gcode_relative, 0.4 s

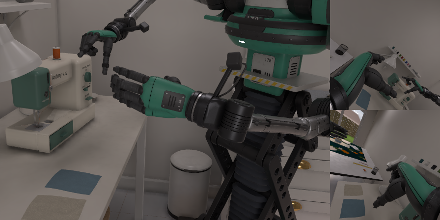R 432 -315 337, 48 32 -81, 80 22 56, 72, tips 15 -12 123, 16 106 124, 6 44 75, -10 40 67, -21 39 60. L 502 37 381, -23 -97 3, -96 23 -18, 96, tips 15 12 123, 21 -106 124, 4 -106 125, -13 -107 122, -28 -104 102. Camera 920 606 554, -61 -72 -33, -77 63 5

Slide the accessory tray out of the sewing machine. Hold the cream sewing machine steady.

T1 G91 G1 X3.7 Y-60.5 Z10.7 A-27.5 B5.6 C4.9 S71.5
